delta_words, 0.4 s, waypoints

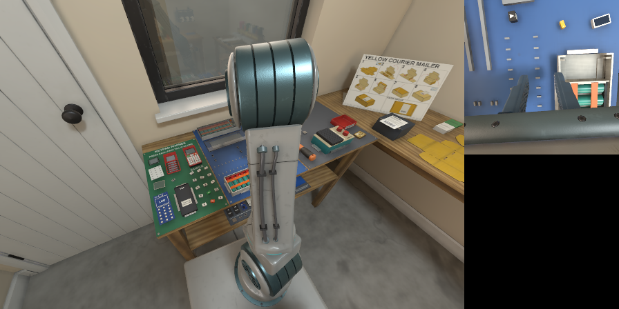R 124 525 514, 24 96 13, 46 0 -89, 35. Base. Camera 586, 0 72 69, 100 0 0

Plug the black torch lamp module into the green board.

R right 57 down 14 away 72 tipaway 8 ccw 2 tipright 14 open 1 B500500500
